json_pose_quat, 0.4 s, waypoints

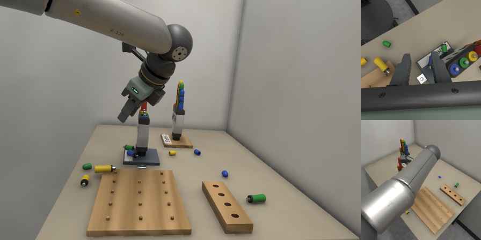R 559 6 144, -40 46 -79, 49 84 24, 31. Base. Camera 577 -678 281, 17 96 -20, 98 -15 10
{"arm": {"position": [0.559, 0.006, 0.144], "rotation": [0.262, -0.211, -0.923, -0.188], "gripper": 0.031}, "base": [0.000, 0.000, 0.000]}

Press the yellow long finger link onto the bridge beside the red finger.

{"arm": {"position": [0.535, -0.034, 0.104], "rotation": [0.191, -0.021, -0.980, -0.057]}}
